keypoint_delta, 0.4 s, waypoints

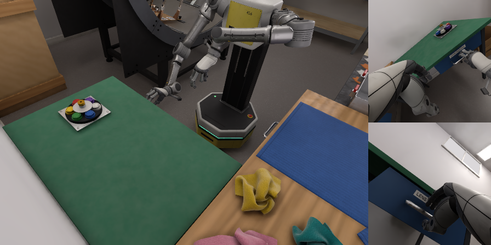R -157 861 975, -61 42 -67, -29 -91 -31, 35, tips 14 25 134, 25 76 135, 7 76 135, -11 43 71. L 118 670 958, -1 100 -2, 70 2 71, 70, tips 12 -8 135, 26 -94 136, 7 -95 136, -11 -43 71. Base. Camera 1593, 4 71 70, 100 -6 0

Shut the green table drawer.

R527481533503509503498491497t499494500i500506500m500506500r500500500 L500500500522501523478499477t497518499i500483500m500482500r500500500 B500500500
